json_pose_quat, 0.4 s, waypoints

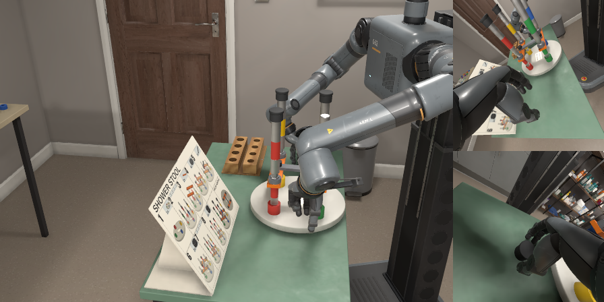R 296 -217 33, 0 0 -100, -77 63 0, 57, tips 16 10 123, 27 84 125, 6 84 125, -13 40 66. L 481 402 233, 0 0 -100, -1 100 0, 49, tips 17 -14 123, 27 -80 125, 6 -80 124, -13 -40 67. Base. Camera 800 1314 916, -12 -88 -46, -99 15 -3
{"right": {"position": [0.296, -0.217, 0.033], "rotation": [0.001, 0.428, -0.904, 0.002], "gripper": 0.057, "thumb": [0.016, 0.010, 0.123], "index": [0.027, 0.084, 0.125], "middle": [0.006, 0.084, 0.125], "ring": [-0.013, 0.040, 0.066]}, "left": {"position": [0.481, 0.402, 0.233], "rotation": [0.002, 0.004, -1.000, -0.002], "gripper": 0.049, "thumb": [0.017, -0.014, 0.123], "index": [0.027, -0.080, 0.125], "middle": [0.006, -0.080, 0.124], "ring": [-0.013, -0.040, 0.067]}, "base": [0.000, 0.000, 0.000]}

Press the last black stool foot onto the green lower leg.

{"right": {"position": [0.295, -0.217, 0.021], "rotation": [0.000, 0.428, -0.904, 0.002], "middle": [0.006, 0.084, 0.124]}, "left": {"position": [0.480, 0.402, 0.233], "ring": [-0.013, -0.040, 0.066]}}
